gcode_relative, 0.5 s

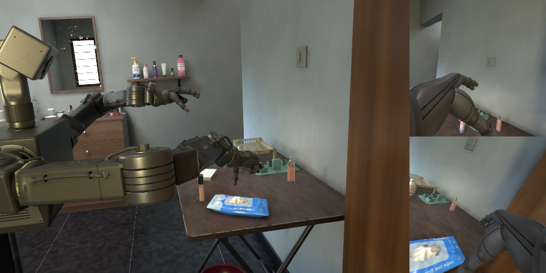R 651 37 921, 24 38 -90, 92 22 34, 61, tips 13 -11 103, 13 89 104, 5 36 62, -9 33 56, -18 33 50. L 524 293 1126, 82 -28 -50, -51 -74 -43, 81, tips 13 11 103, 20 -89 104, 5 -89 105, -8 -33 55, -18 -33 50. Base. Camera 387 -837 1252, 15 96 -22, 98 -17 -6

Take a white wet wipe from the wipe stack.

T1 G91 G1 X-14.9 Y2.8 Z-25.9 A4.1 B16.0 C-9.2 S60.6
T2 G91 G1 X0.0 Y0.3 Z-0.1
